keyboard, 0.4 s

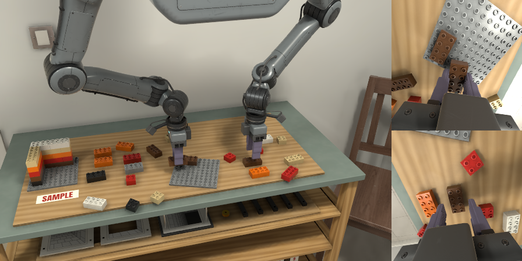R 197 722 1093, 0 100 0, -22 0 98, 47. L -70 718 1047, 0 100 0, 20 0 -98, 31. Base. Camera 787, -1 50 86, 100 1 0

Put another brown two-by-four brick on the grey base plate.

L> d88 w31 e16 x31
